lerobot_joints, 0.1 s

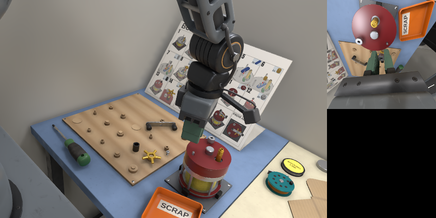R joints 11 29 115 1 36 -118, 465 -76 136, 1 1 -100, -96 -29 -1, 16. Torso joints 519. Base. Camera 58 -277 455, 70 49 -52, 64 -75 15
{"j1.pos": 10.9, "j2.pos": 28.8, "j3.pos": 114.8, "j4.pos": 0.9, "j5.pos": 36.2, "j6.pos": -118.2, "grip.pos": 17, "t1.pos": 519.1, "forward.pos": 0.0, "left.pos": 0.0, "turn_left.pos": 0.0}

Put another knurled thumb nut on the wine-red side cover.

{"j1.pos": 13.2, "j2.pos": 28.0, "j3.pos": 116.1, "j4.pos": 0.4, "j5.pos": 36.0, "j6.pos": -124.2, "grip.pos": 10, "t1.pos": 519.0, "forward.pos": 0.2, "left.pos": 0.0, "turn_left.pos": 0.0}
